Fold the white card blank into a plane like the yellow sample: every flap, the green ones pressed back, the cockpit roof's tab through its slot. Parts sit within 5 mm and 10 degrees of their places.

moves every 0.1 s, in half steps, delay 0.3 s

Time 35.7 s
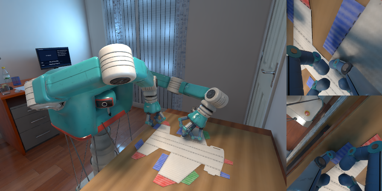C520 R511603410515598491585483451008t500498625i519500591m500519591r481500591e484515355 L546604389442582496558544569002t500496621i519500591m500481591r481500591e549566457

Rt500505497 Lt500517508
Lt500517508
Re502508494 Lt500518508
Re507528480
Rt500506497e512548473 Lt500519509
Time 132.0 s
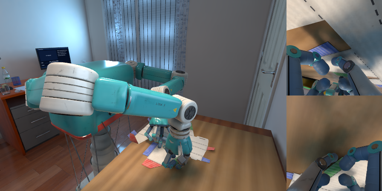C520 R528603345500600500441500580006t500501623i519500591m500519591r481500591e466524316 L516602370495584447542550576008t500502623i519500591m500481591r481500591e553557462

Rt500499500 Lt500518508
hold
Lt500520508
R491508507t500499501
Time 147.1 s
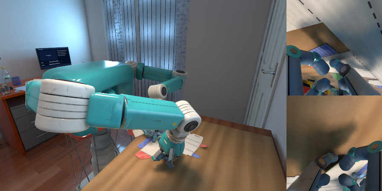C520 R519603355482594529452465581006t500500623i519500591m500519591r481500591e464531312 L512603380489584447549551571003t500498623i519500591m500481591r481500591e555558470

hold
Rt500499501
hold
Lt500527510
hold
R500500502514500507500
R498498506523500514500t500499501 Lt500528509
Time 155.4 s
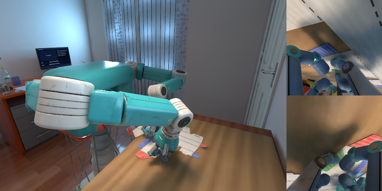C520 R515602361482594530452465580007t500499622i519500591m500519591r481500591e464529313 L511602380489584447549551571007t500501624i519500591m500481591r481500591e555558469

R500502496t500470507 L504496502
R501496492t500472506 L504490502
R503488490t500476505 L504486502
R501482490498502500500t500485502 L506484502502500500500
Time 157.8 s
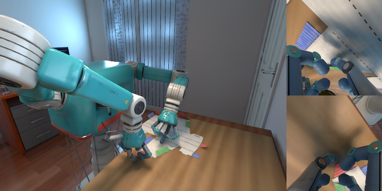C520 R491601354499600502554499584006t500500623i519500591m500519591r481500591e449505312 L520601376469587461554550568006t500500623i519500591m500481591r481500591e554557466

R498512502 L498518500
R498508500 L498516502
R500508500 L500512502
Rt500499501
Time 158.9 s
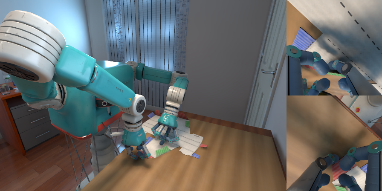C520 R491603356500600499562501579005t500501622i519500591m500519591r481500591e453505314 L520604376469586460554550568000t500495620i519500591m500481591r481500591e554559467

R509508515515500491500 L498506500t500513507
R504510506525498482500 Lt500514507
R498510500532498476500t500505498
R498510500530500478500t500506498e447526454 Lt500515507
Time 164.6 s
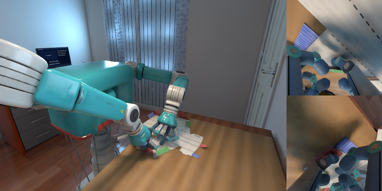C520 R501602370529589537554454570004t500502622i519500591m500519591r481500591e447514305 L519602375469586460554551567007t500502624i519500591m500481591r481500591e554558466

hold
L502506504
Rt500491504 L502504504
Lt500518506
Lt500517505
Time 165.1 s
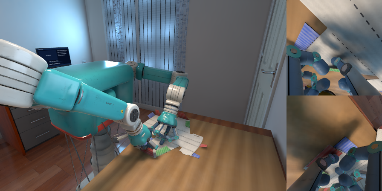C520 R501602370529589537554454570004t500502622i519500591m500519591r481500591e447514305 L519602375469586460554551567008t500502625i519500591m500481591r481500591e554558466

Rt500491505 Lt500516505
Rt500491505
Rt500490505 Lt500513505
Lt500512504
R498496496e498494502 L504502504t500511504
R496484494e490488499 L502498504t500510504
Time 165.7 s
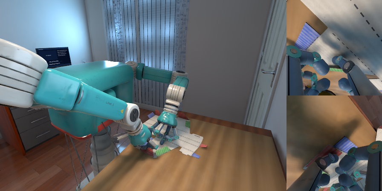C520 R501602370529588537554453570005t500501622i519500591m500519591r481500591e447514305 L519602375469586460554551567010t500504625i519500591m500481591r481500591e554558466

R491476487t500491504e478488495 L502494504t500510504
R485476483t500495502e469490490 L500492502
R481482479t500502499e465496486 L500490502
R481490479t500507497e469502486 L500488502t500503501
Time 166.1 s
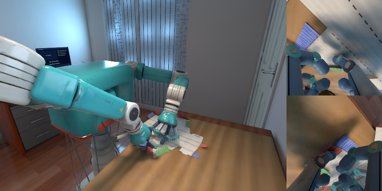C520 R501600369528589536554454570013t500493627i519500591m500519591r481500591e444512305 L520601376469586460554550568012t500507626i519500591m500481591r481500591e554557466

R481494479t500508497e469502486 L500488502t500499500
R480498477t500506497e471506488 L498488500t500493497
R483486481498500502500e472496492 L501488512502500498500t500490496
R490466493496502504500e482482503 L508492535506500494500t500491496
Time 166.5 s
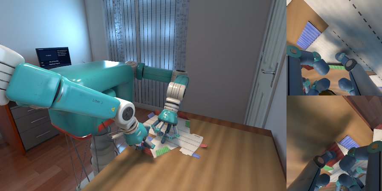C520 R497597364528589536554454570009t500497625i519500591m500519591r481500591e437512302 L520600376469587461554550568017t500511628i519500591m500481591r481500591e554556466

R499454518494500506500e503470516 L518498559509500491500
R503460542492500505500 L521500574511500491500e514478553
R512474561492500505500 L524502584511500491500e514480565
R527488572493500508500 L526500590511500491500e511480571
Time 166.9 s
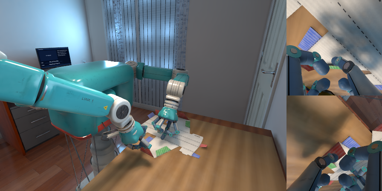C520 R495592363526590534556457571006t500500623i519500591m500519591r481500591e433508303 L522598383472589464555545570007t500501624i519500591m500481591r481500591e556553471

R539498579493500508500 L524502590513500493500
R543506581492500505500 L524504586513502493500
R537516571492500505500 L521504576511502491500
R530534558494500506500e574506565 L517506567511500491500
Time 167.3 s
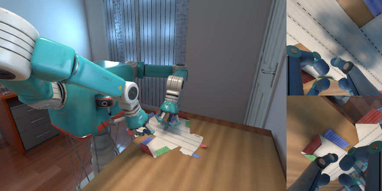C520 R500589377521594528558465573006t500500623i519500591m500519591r481500591e449502314 L527599402478593472558536573006t500500623i519500591m500481591r481500591e558549486

R521546540494500506500 L511504545509500493500
R512548523492500505500 L505502520
R505536508494500504500 L500498504502500500500
R500516502
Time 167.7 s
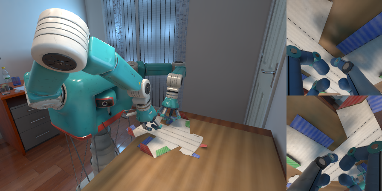C520 R507596389517596523559472575006t500500623i519500591m500519591r481500591e465503328 L531601416484596478560527575006t500500623i519500591m500481591r481500591e558547496

hold
hold
hold
hold
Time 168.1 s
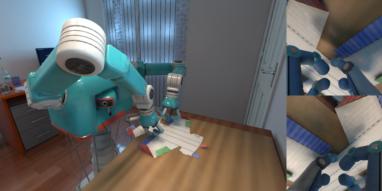C520 R508602390515597520560475576006t500500623i519500591m500519591r481500591e469505331 L531601416484597479560526575006t500500623i519500591m500481591r481500591e558547497

hold
L496496500
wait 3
R500506498 L498504502
R500514496 L496510500
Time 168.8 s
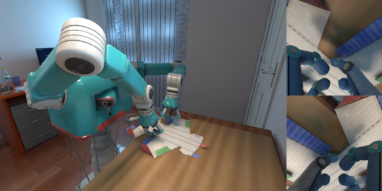C520 R508601390516597520560475576006t500500623i519500591m500519591r481500591e469505331 L531601416484596479560526575006t500500623i519500591m500481591r481500591e558546496

R504514496 L498510496
R506508496 L502506494
R510504495 L505502492
R516502495500498500500t500497502 L507500488500498500500
R519502489500494500500 L507500486500494500500
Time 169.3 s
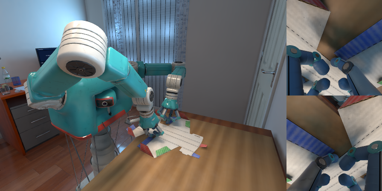C520 R508604390516597520560474576004t500502622i519500591m500519591r481500591e470507330 L531603415484596479560526575006t500500623i519500591m500481591r481500591e558548496

R519502481500492500500t500496503 L507500486500490500500
R522500473498488500500t500495504 L509498485500488500500
R524500472498486502500t500493504 L511498483500486500500t500502501
R524500474500486500500e499518486 L509498485500486498500
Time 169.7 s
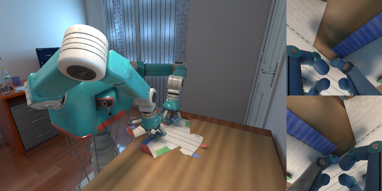C520 R511604388515597521557474578002t500504621i519500591m500519591r481500591e470510328 L532603413484596479558526577005t500499622i519500591m500481591r481500591e558548494

R520502477500488500500t500492504e499512490 L507498488500488498500
R505498484t500491505e497506492 L502496498500492500500t500502502
R493496491t500491505 L497492508
R490486497t500491505 L495484510
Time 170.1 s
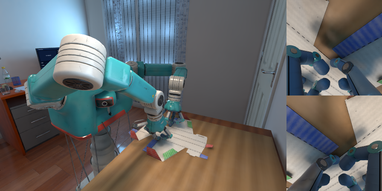C520 R516604384513597523549474583003t500503621i519500591m500519591r481500591e469513325 L535603410487597478550526583005t500499623i519500591m500481591r481500591e558548491

R494480500t500491505 L496478506t500501500
R498484500 L498482502t500499499
R498492500t500503498
Rt500506497
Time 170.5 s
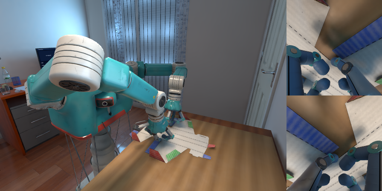C520 R515602382512597522548475584010t500496625i519500591m500519591r481500591e468513323 L534601411487597477548526584007t500501624i519500591m500481591r481500591e558547493

Rt500506497
R498496502498500500500 L498498498500502502500
R491498507492500505500 L499498488495510512500
R483500513483500509500 L498498478492516524500
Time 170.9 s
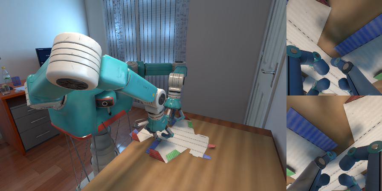C520 R515601382512597522548475584008t500498624i519500591m500519591r481500591e467512323 L534600411487597477548526584006t500500623i519500591m500481591r481500591e558546493

R479500517481502511500 L496500470492520530500
R475500518479502511500 L494500464492522532500
R477502518479502513500 L493500459490520531500
R481500517481502511500 L495500462490520531500
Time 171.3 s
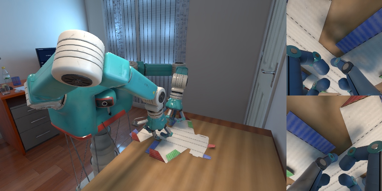C520 R513601383508599514549484586006t500500624i519500591m500519591r481500591e470509329 L534600407474593476551535579006t500500623i519500591m500481591r481500591e558551491

R487500511489502507500 L496500466490520529500
L496502472492520528500
R498504500 L497510484495512518500
R500508500 L496518496498504506500
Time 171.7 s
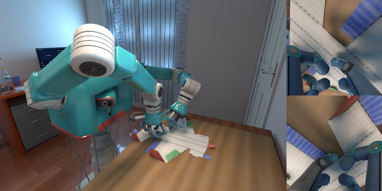C520 R509602386500600500551500586006t500500624i519500591m500519591r481500591e474507337 L533600399449583476553552567006t500500623i519500591m500481591r481500591e557559483

R500510502 L498520502
R500512502e505502508 L498518500e500502500
Re505502508 L500514500
Rt500499500
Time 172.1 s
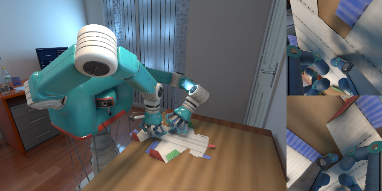C520 R508603386499600499552501586006t500500623i519500591m500519591r481500591e474508337 L532603396439576477551560562005t500499623i519500591m500481591r481500591e556563480

Rt500498501
Rt500498501 Lt500507504
Lt500508505
R504508506 Lt500509505
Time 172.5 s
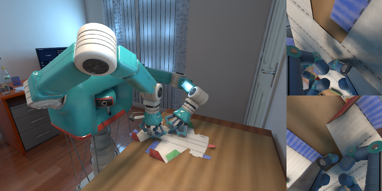C520 R508603386499600499552501586005t500501622i519500591m500519591r481500591e475507338 L532605396439576477552560561000t500493619i519500591m500481591r481500591e556563480

R507506513 Lt500510506
R513508519 Lt500511506
R514510525504500498500 Lt500512507
R511512517515500491500t500502500 Lt500513507
R505514508527498484500 Lt500514507
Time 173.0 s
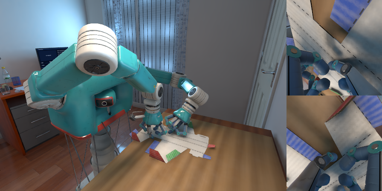C520 R509603387499600499552502586011t500496625i519500591m500519591r481500591e475507339 L532604396439576477552560561000t500494620i519500591m500481591r481500591e556563480

R502516502535498480500t500508497 Lt500515508
R502516500535500480500t500510496 Lt500516508
R504516504523500488500t500511495 Lt500517508
Rt500509495 Lt500517508
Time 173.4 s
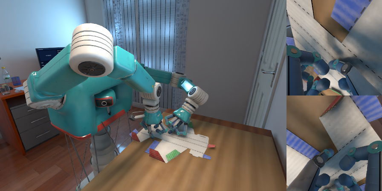C520 R510601388508599513551485585016t500490628i519500591m500519591r481500591e471508332 L532604396439576477552560561001t500495620i519500591m500481591r481500591e556563480

Lt500518509
R502502504502500498500 Lt500519509
Lt500520509
hold
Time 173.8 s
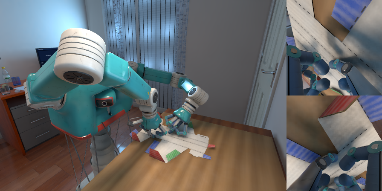C520 R510603388513597522550474583005t500501623i519500591m500519591r481500591e469510327 L532604396439576477551560561002t500496621i519500591m500481591r481500591e556563480

R504500506504500498500 Lt500520509
R502500504510500495500e495502492 Lt500521509
R502500504517500489500t500504498
R500500502521498487500t500503498
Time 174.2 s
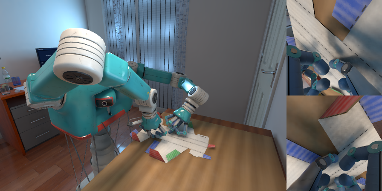C520 R510603388514596523550473582005t500501623i519500591m500519591r481500591e469510327 L532604396439576477551560561002t500497622i519500591m500481591r481500591e556563480

R500500502521498487500
R502498506517500491500 Lt500521508
R503494508511500493500
R503492508499496492500 Lt500522508
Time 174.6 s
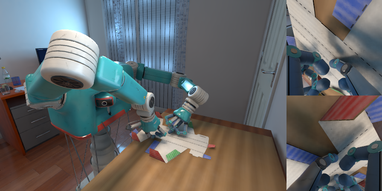C520 R510603388521591535547459578005t500501623i519500591m500519591r481500591e465512321 L532604396439576477551560561003t500497622i519500591m500481591r481500591e556562480

R503492510489494489500 Lt500523509
R503492510485494487500 Lt500524509
R503492508485492487500 Lt500524509
R503492508483490487500t500508496
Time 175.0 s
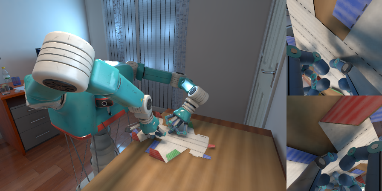C520 R510603389525590535543457579008t500498624i519500591m500519591r481500591e465510321 L532604396439576476551560561004t500498622i519500591m500481591r481500591e556562480

R503492508483490487500 Lt500524509
R503490508483490487500t500509495e508482527 Lt500524509
R503490508483490487500
R503490510483490487500 Lt500525509
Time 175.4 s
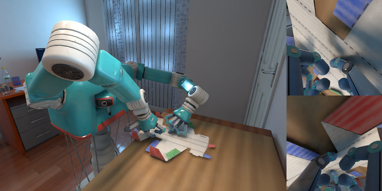C520 R510602389532591525535464587009t500497625i519500591m500519591r481500591e467507326 L532603396439576476551560561004t500499622i519500591m500481591r481500591e556562479

R503492508483490485500t500510494
R502494504483490485500t500500499
R500492504485490487500t500495503
R500492506487490489500 Lt500524510
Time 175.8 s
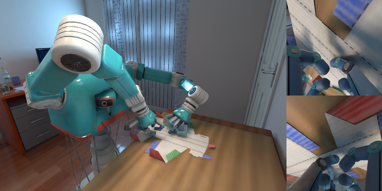C520 R510601390539591516525473593000t500506620i519500591m500519591r481500591e468504331 L532603395439576476551561561005t500499622i519500591m500481591r481500591e556563479

R502490506487490489500t500496503
R504490506488490493500t500498501
R504488506492490499500 Lt500526509
R505488508494494502500 Lt500526509
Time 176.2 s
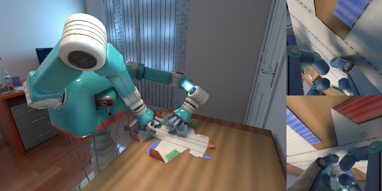C520 R511599391547588510516481597005t500501623i519500591m500519591r481500591e470503335 L532603395439576476551561561004t500499622i519500591m500481591r481500591e556562479

R507488511496500502500
R507490515496502502500 Lt500526509
R507490515496504500500 Lt500527509
R507490513500508500500
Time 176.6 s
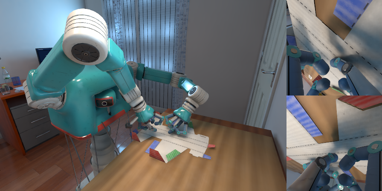C520 R512597393546588507511486598006t500500623i519500591m500519591r481500591e470499339 L532603395439576476551561561005t500499623i519500591m500481591r481500591e556562479

R509492511506512498500
R507494511508512499500
R503496508506508498500
R502496504502504500500
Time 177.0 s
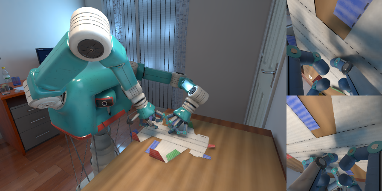C520 R513595395547588505517486598006t500500623i519500591m500519591r481500591e471499342 L532603395439576476551561561005t500499623i519500591m500481591r481500591e556562479

R500498500e499496508
R498500494496492502500
R495502488492486501500
R491502483494488502500
